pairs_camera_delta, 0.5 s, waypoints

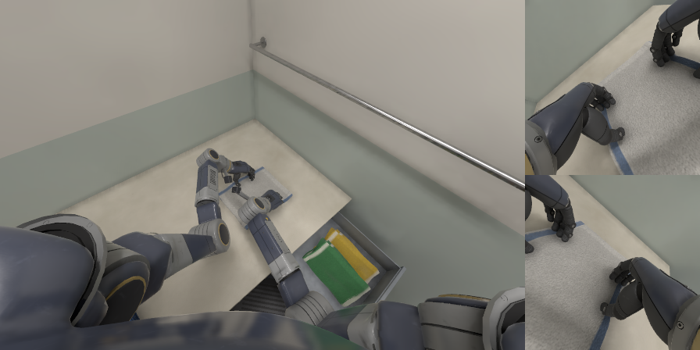R 21 131 773, -4 50 87, 65 -65 40, 52, tips 15 14 124, 21 80 125, 4 80 125, -13 81 121, -28 83 109. L -83 30 846, 8 63 77, -85 45 -27, 51, tips 15 -14 124, 21 -80 125, 4 -80 125, -13 -81 122, -28 -83 109. Base. Head 9 54. Camera 1526, 0 -58 -81

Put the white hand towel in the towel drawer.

R: position x=+1 y=+3 z=+4 rotation rx=-0.2 ry=+0.0 rz=+0.1 grip=-19 thumb thumb_x=+1 thumb_y=+16 thumb_z=-2 index index_x=+0 index_y=-8 index_z=-1 middle middle_x=+0 middle_y=-4 middle_z=-1 ring ring_x=+0 ring_y=-6 ring_z=+0 little little_x=+0 little_y=-6 little_z=+0 | L: position x=+0 y=+3 z=+4 rotation rx=-0.1 ry=+0.0 rz=+0.0 grip=-19 thumb thumb_x=+0 thumb_y=-17 thumb_z=-1 index index_x=+0 index_y=+8 index_z=+0 middle middle_x=+0 middle_y=+4 middle_z=+0 ring ring_x=+0 ring_y=+6 ring_z=+0 little little_x=+0 little_y=+6 little_z=+0 | base forward=+0 left=+0 turn_left=+0.0
